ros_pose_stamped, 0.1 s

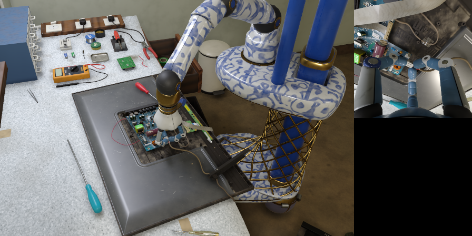R 195 568 814, 4 -4 -100, -82 57 -6, 12, tips 0 -22 133, 9 4 131, -9 4 131. Camera -225 1312 1634, 35 -68 -64, -88 -47 1
pose: {position: {x: 0.1949, y: 0.5680, z: 0.8143}, orientation: {x: -0.463, y: 0.886, z: -0.028, w: 0.008}}
gripper: {position: 0.0120}
thumb: {thumb_x: 0.0000, thumb_y: -0.0218, thumb_z: 0.1334}
index: {index_x: 0.0093, index_y: 0.0038, index_z: 0.1315}
middle: {middle_x: -0.0094, middle_y: 0.0037, middle_z: 0.1314}

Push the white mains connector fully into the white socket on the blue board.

pose: {position: {x: 0.1995, y: 0.5657, z: 0.8100}, orientation: {x: -0.467, y: 0.883, z: -0.031, w: 0.011}}
gripper: {position: 0.0000}
thumb: {thumb_x: 0.0000, thumb_y: -0.0191, thumb_z: 0.1320}
index: {index_x: 0.0005, index_y: 0.0008, index_z: 0.1255}
middle: {middle_x: -0.0005, middle_y: 0.0008, middle_z: 0.1254}
